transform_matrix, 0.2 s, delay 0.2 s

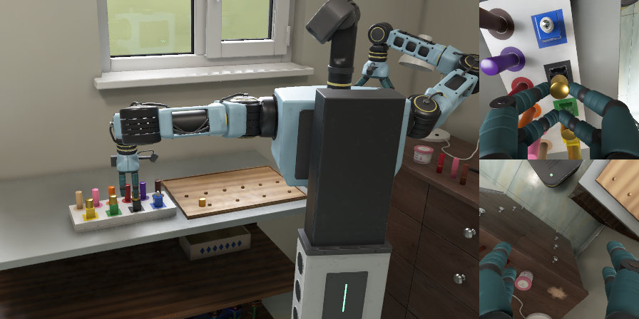R 422 -240 1121, 0 0 -100, 57 82 0, 112, tips 19 -66 131, 19 66 131, -19 66 131, -19 -66 131. L 267 561 869, -1 0 -100, -99 -12 1, 16, tips 19 16 130, 19 -16 130, -19 -5 126, -19 5 126. Base. Camera -1201 407 1552, 92 -12 -36, -11 -99 3
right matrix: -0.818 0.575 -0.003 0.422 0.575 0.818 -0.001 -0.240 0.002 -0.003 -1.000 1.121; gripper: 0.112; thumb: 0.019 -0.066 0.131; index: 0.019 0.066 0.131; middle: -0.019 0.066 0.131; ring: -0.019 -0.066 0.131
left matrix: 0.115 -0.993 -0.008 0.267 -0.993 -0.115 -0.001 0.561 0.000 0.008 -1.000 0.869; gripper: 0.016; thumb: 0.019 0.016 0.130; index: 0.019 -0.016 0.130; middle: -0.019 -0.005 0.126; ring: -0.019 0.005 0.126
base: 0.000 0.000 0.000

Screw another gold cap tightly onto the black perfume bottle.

right matrix: -0.819 0.574 -0.003 0.422 0.574 0.819 -0.001 -0.239 0.002 -0.003 -1.000 1.121
left matrix: -0.852 -0.524 -0.013 0.284 -0.524 0.852 -0.001 0.553 0.011 0.006 -1.000 0.867; gripper: 0.001; thumb: 0.019 -0.008 0.118; index: 0.019 0.021 0.108; middle: -0.019 0.018 0.111; ring: -0.019 -0.018 0.111
